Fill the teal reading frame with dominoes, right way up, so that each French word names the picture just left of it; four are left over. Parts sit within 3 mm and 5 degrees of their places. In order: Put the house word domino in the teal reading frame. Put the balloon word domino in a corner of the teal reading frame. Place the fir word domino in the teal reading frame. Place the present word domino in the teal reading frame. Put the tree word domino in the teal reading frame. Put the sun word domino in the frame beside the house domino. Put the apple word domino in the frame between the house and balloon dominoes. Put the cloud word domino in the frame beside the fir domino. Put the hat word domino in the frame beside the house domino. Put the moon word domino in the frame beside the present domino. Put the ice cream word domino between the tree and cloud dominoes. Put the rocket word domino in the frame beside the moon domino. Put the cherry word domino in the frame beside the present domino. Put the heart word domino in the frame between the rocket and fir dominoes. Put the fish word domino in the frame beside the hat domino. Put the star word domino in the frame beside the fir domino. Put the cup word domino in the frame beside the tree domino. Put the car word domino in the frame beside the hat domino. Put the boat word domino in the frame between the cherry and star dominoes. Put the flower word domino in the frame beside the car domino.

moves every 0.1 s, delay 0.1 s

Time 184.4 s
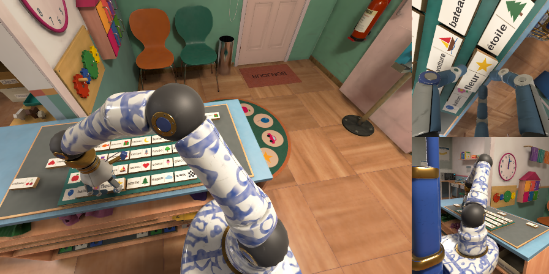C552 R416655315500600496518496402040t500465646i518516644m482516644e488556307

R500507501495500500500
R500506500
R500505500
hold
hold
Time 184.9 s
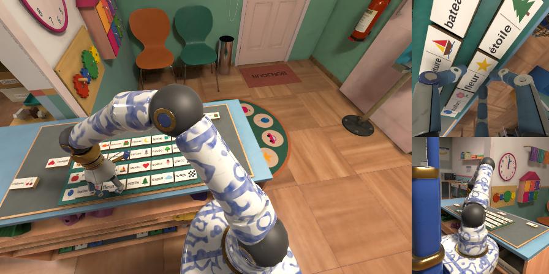C552 R416658315500599490518490402040t500465646i518516644m482516644e488559310

hold
Rt500512497i497495498m503495498
R500499500t500505499i505499501m495499501
Rt500497500i513504502m487504502
Rt500494501i518503503m484505503
Rt500493500i516504502m485504502
R500498500t500496500i508502501m492501501
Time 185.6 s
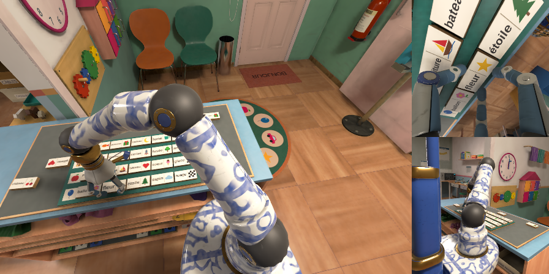C552 R416657315500599490518490402059t500461647i531519646m469520646e488558310

R500490500t500499500m497500500
R501482500
R501477500
R500478500
R500486500
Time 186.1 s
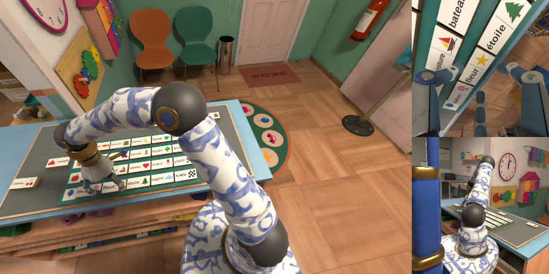C552 R416650315500600490518490402066t500459647i536521647m464521647e490555308

hold
hold
hold
R501494500t500494500i505503500m495503500
R501487500t500489500i509505500m490505500
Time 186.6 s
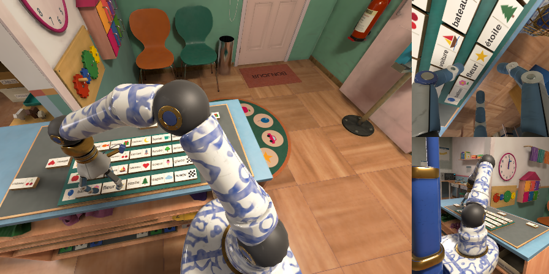C552 R416647315500599490518490402069t500458647i537521647m464521647e491555307

R500478500t500484500i513508500m486508500
R500472499t500487500i512507500m488507500
R500466499t500492500
R500463500
R500465500
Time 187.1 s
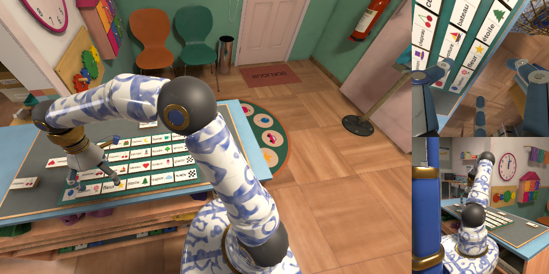C552 R416631315500600490518490402102t500441647i551530647m449529647e494551304

R500468500
R500476500
R500484500
R500492500
hold
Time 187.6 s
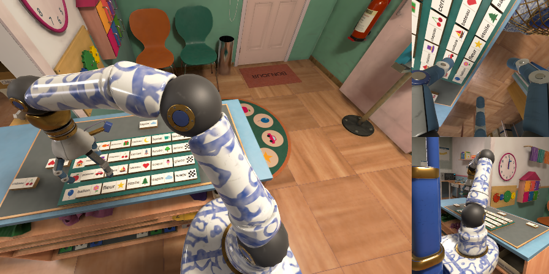C552 R416620315500600490518490402103t500441647i551530647m449530647e495549303

hold
R500500500
hold
hold
hold
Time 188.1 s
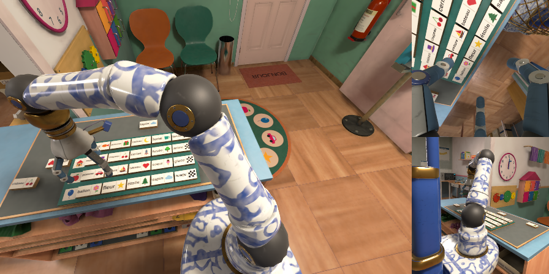C552 R416620315500600490518490402103t500441647i551530647m449530647e495549303

hold
hold
hold
hold
hold
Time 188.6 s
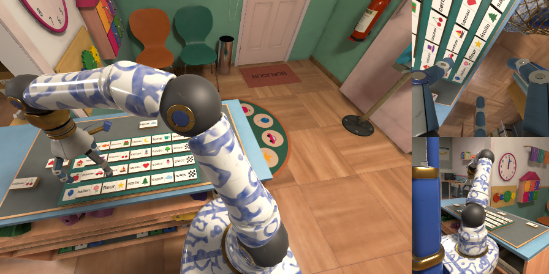C552 R416620315500600490518490402103t500441647i551530647m449530647e495549303

done
